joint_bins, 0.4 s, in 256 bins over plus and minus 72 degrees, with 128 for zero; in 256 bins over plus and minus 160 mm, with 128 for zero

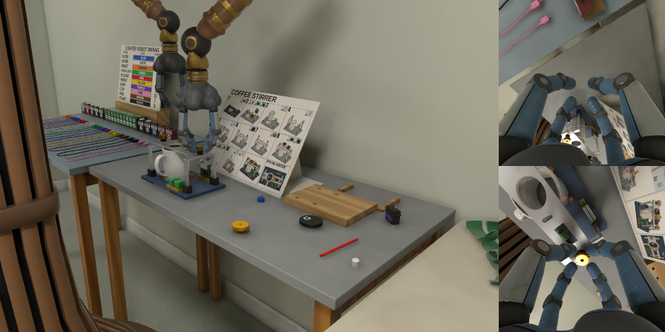R joints 17 98 -142 130 58 -47 -157, 399 -87 146, 0 0 -100, 16 -99 0, 33, tips 0 -26 179, 26 0 179, 0 27 178, -26 0 179. L joints 52 100 -128 114 82 -52 -102, 576 311 206, 0 0 -100, 96 28 0, 36, tips 0 28 179, 28 0 179, 0 -27 179, -28 0 178. Torso joints 523. Base. Camera -281 -1000 452, 66 68 -31, 72 -69 1

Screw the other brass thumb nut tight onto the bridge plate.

128 128 128 128 128 128 128 40 128 130 128 126 128 128 128 126 128 131 128 127 128 128 128 128 128 128 128 47 128 128 128 128 128 128 128 128 128 128 128 128 128 128 128 128
